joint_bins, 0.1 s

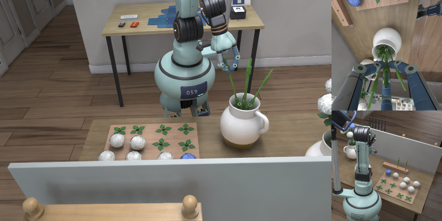R joints 0 -16 137 19 39 -140, 313 52 355, 24 20 -95, -60 80 2, 7, tips 0 -13 146, 11 6 146, -8 4 145. Torso joints 285. Base. Camera 1179 -424 930, -76 18 -63, 28 96 -6

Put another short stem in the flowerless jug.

128 129 129 129 126 127 0 128 128 128 128 128 128 128 128 128 128 128 128 128
